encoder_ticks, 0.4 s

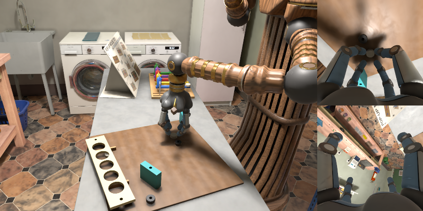R joints -51 115 59 89 -89 -96 -134, 774 -204 614, 57 3 -82, -1 100 3, 195, tips 0 -110 179, 109 0 179, 0 109 179, -109 0 179. L joints 57 84 -98 116 80 -86 -97, 603 256 49, 0 0 -100, 92 38 0, 41, tips 0 31 179, 30 0 179, 0 -30 179, -30 0 179. Torso joints 312. Base. Camera 897 1077 611, -23 -85 -46, -97 25 3
1472,3354,2721,3060,1032,959,527,195,0,-110,179,109,0,179,0,109,179,-109,0,179,2692,3000,930,3368,2962,1074,943,41,0,31,179,30,0,179,0,-30,179,-30,0,179,312,0,0,2048

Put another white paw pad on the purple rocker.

1473,3354,2721,3060,1032,959,527,195,0,-110,179,109,0,179,0,109,179,-109,0,179,2691,2978,906,3356,2932,1088,938,30,0,25,179,25,0,179,0,-25,179,-25,0,179,312,0,0,2048
